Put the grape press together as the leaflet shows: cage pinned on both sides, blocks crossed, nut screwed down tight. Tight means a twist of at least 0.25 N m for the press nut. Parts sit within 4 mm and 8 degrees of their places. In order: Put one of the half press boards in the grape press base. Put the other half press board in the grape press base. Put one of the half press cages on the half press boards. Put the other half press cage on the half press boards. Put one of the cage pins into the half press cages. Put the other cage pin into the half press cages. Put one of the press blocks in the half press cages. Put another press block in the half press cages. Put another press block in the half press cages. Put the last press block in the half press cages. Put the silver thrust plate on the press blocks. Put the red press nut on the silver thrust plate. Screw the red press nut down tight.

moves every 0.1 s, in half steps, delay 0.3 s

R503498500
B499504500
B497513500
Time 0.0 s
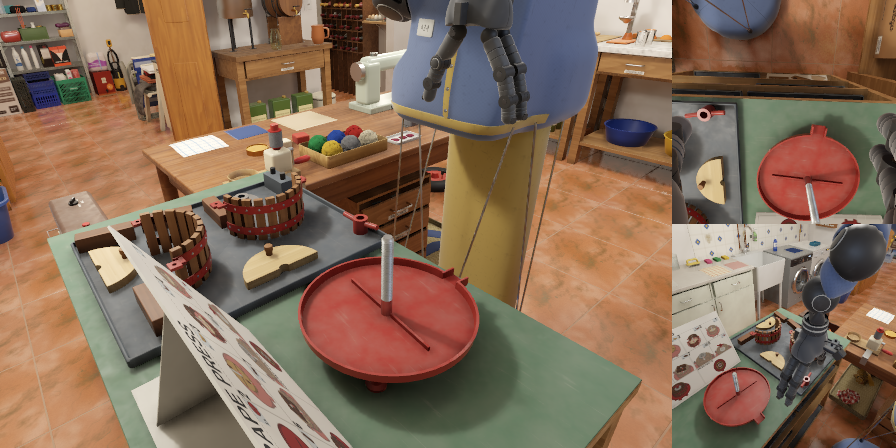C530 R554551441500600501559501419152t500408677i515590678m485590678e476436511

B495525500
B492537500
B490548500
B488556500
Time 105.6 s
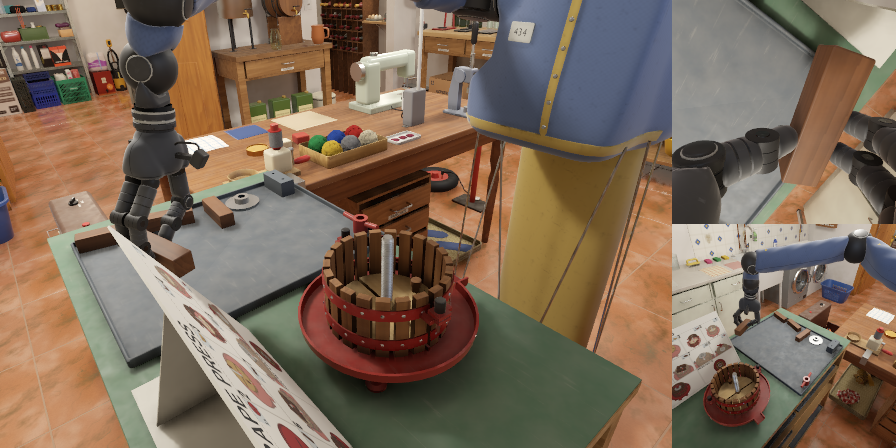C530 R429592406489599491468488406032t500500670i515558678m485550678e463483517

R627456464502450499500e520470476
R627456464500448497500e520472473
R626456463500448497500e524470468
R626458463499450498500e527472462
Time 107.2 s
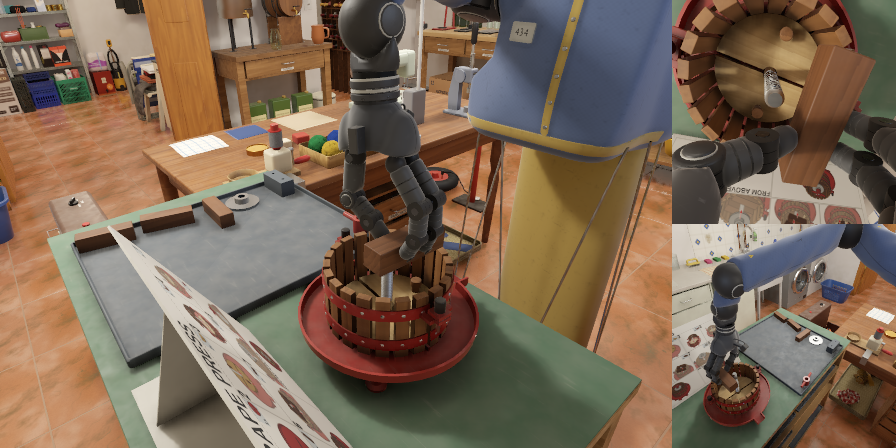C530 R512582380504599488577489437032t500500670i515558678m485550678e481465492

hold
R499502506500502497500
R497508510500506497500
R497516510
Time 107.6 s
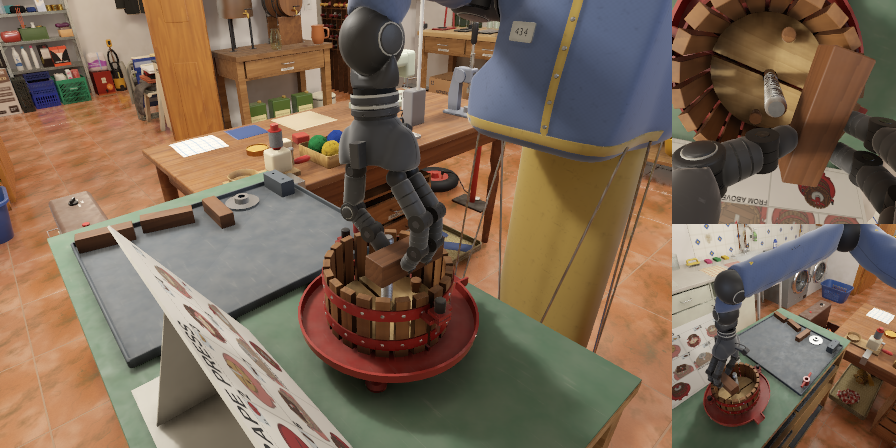C530 R512585380504599488578489438032t500500670i515558678m485550678e480468492

R501522504
R503534500502500499500
R504544499
R503554498500500500500
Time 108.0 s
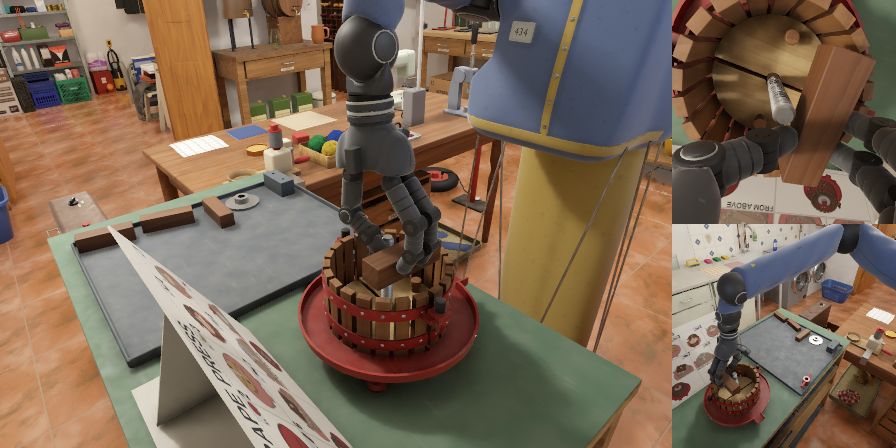C530 R511588382505599488576488436032t500500670i515558678m485550678e479470493

R502560499e496538488
R503556500
R504548502
R504534499
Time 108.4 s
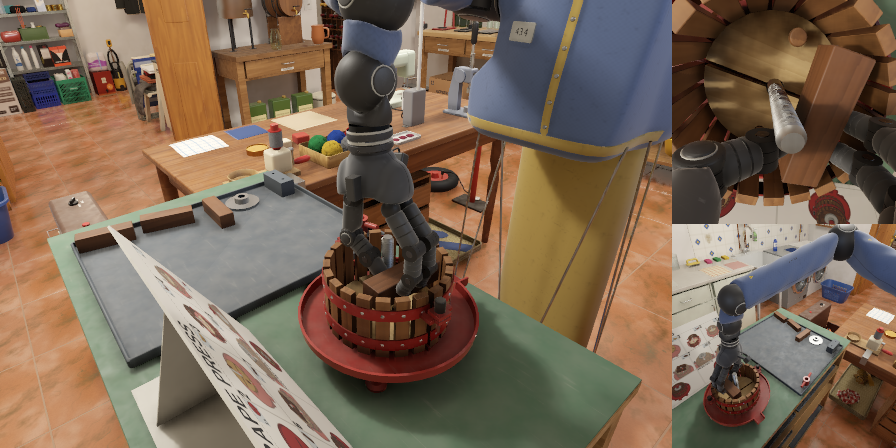C530 R511598382506599488576488436032t500500670i515558678m485550678e478476491

R503522498
R504512499
Rm500495500
hold
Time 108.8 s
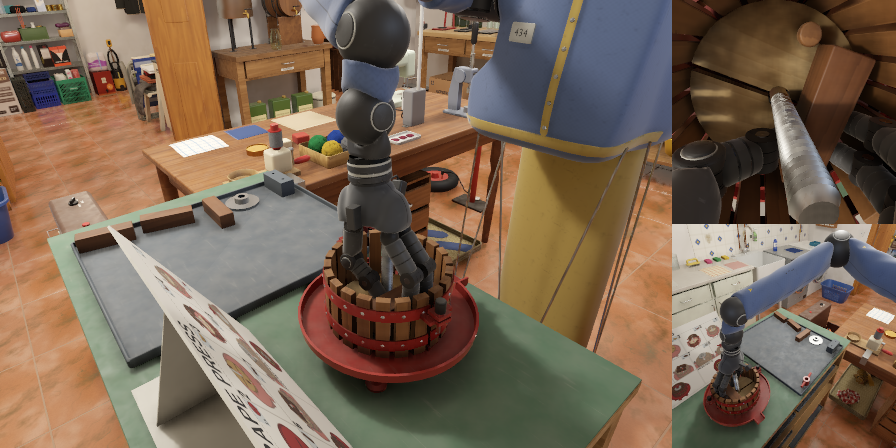C530 R511608382506599488576488436032t500500671i515558678m485550678e477482489

hold
Rt500504498i500496500
hold
Rm500497500
hold
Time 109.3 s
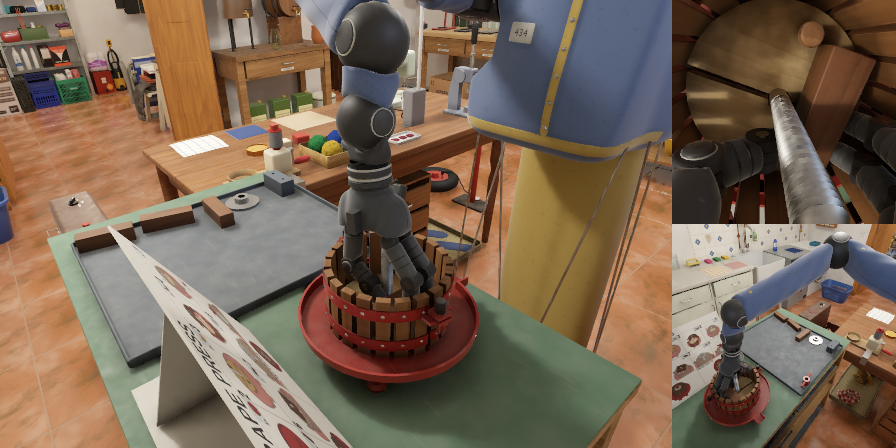C530 R511609382506599488576488436032t500500670i515558678m485550678e477484489

hold
Rt500498501i500500501m500499500
Ri500499500
Rt500498501i500499500m500499500
Rt500497501
Rm500501500
Rt500497501m500501500
Rt500497501m500501500
Rm500500499
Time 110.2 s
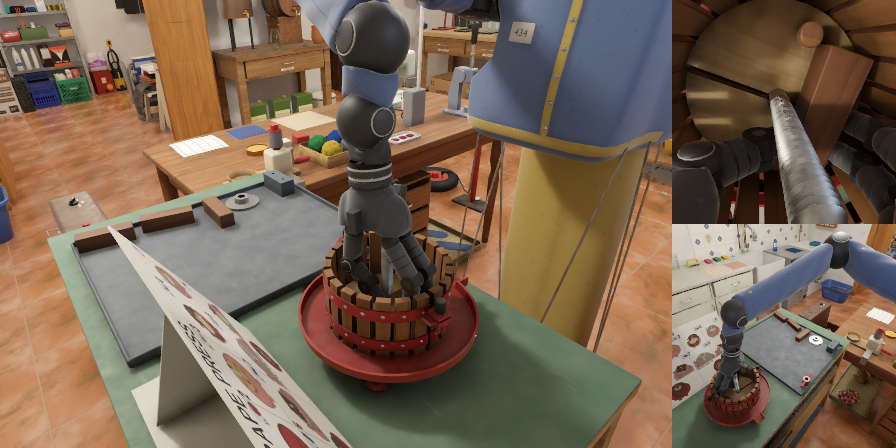C530 R511609382506599488576488436036t500496672i515558678m485550678e477484489

Rt500497501m500500499
Rt500498501m500500501
Rm500500501
hold
R503496500
R503484500t500499501
R503468498
R503446498e507468503
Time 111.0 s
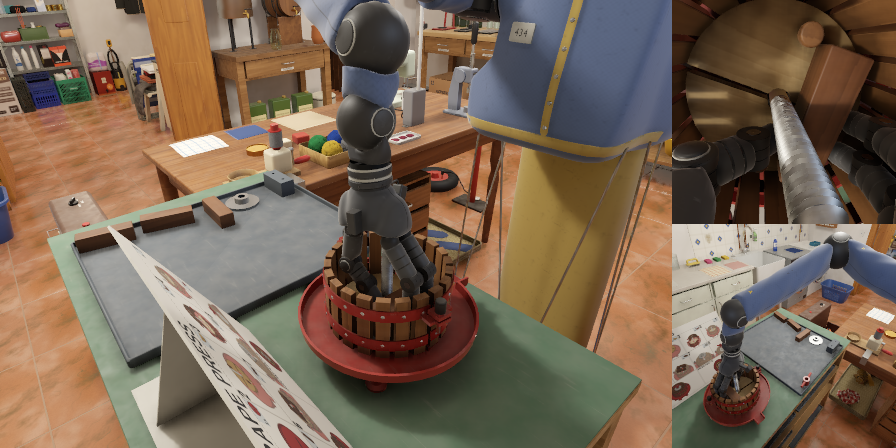C530 R511609382506599488576488436040t500491674i515558678m485550679e477484489

R504432499t500499501
R504428499
R503436500t500499501
R503460500t500499501
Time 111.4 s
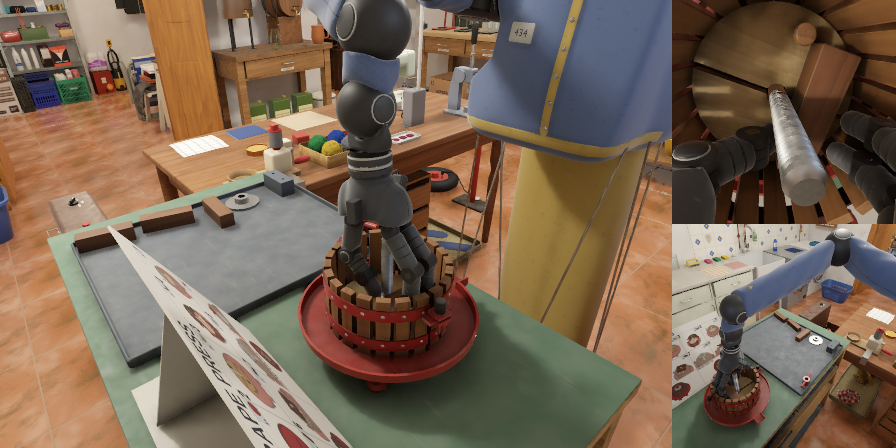C530 R511603382506599488576488436041t500490675i515558678m485550679e477480490

Rt500499501
hold
hold
R500472503500494500500
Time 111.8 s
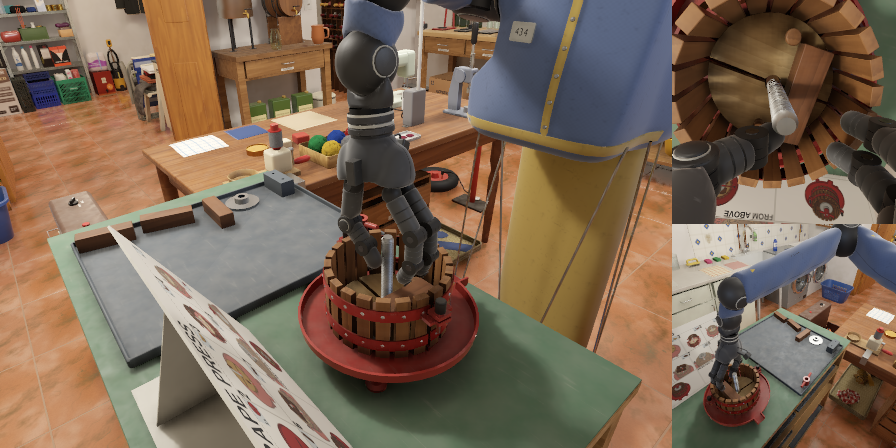C530 R512591382505599488576488436042t500489676i515558678m485550679e478473492

R493446507500488500500e506464513
R470430524503478500500
R447434542503470500500
R419462562504460499500
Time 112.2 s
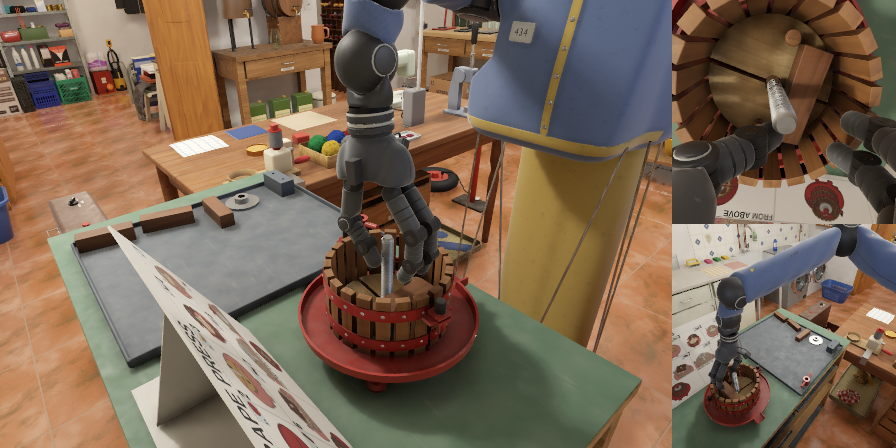C530 R511589382506599488577488437043t500488677i515558678m485550679e478472493

R403492574504456499500e475482562
R398510577504452499500e479486554
R399514576506448501500e483486546
R401516575506444501500e489486537
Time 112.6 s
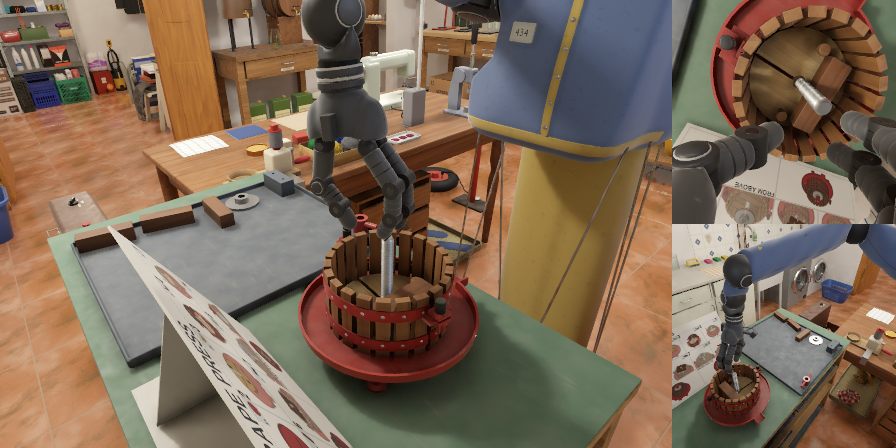C530 R501578390508599491588489455043t500488677i515558678m485550679e477462503

R398516577504442502500e495482531
R399516579505442504500
R399512579505440504500e492498523
R400514578505438504500e486512525
